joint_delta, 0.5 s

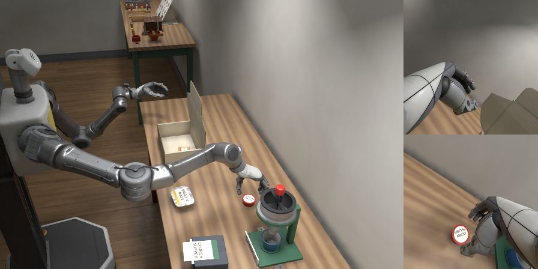R joints 63 61 -57 67 60 -59 41, 817 -507 873, 0 0 -100, 96 -29 0, 70, tips 12 8 134, 25 94 136, 7 94 135, -11 95 131. L joints 19 16 -8 124 1 -49 92, 684 210 1001, 70 -70 -16, -71 -66 -23, 25, tips 15 -30 134, 25 -71 135, 7 -72 136, -11 -72 131. Torso joints 602. Base. Camera 220 -1410 1832, 33 77 -55, 92 -38 1

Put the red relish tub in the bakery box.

R479484489487485531511477t502513500i500487500m500486500r500486500 L501500500500500499500499t500500500i500500500m500500499 B500500500
